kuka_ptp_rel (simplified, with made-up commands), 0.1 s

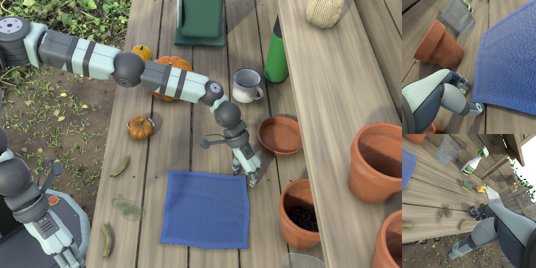R joints 125 2 62 82 62 -2 -10, 580 2 1072, 0 0 -100, 100 0 0, 81, tips 13 -10 103, 18 89 104, 3 90 105, -11 90 102. L joints 86 35 -12 17 -38 -28 -1, 650 503 894, 2 1 -100, -100 4 -2, 29, tips 12 -10 105, 12 -68 105, 5 -36 63, -9 -34 56. Torso joints 757. Camera 1013 -95 1909, -43 47 -77, 71 71 5

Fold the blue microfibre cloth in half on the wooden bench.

R: PTP_REL {A1 -0.08, A2 -0.14, A3 -0.05, A4 -0.25, A5 -0.03, A6 -0.08, A7 -0.10}
L: PTP_REL {A1 -0.55, A2 0.14, A3 2.00, A4 -0.24, A5 1.18, A6 -0.81, A7 -1.64}
L: GRIP(29.7)
